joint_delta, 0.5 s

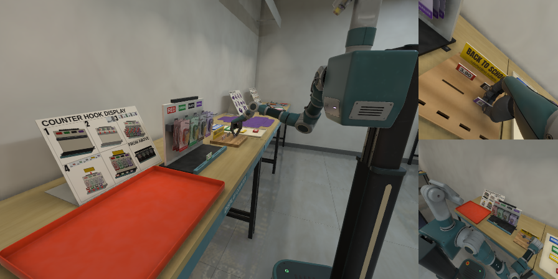R joints -5 45 31 85 50 -63 -13, 454 -575 43, 5 -1 -100, 97 -23 6, 0, tips 15 39 124, 24 53 125, 7 53 125, -10 40 60, -21 41 55. Torso joints 713. Base. Camera 394 792 400, 17 -94 -28, -98 -18 2

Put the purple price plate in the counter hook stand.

R493511533556489460561501t501511496i499495498m499494497r500501497l500500497 B500500500
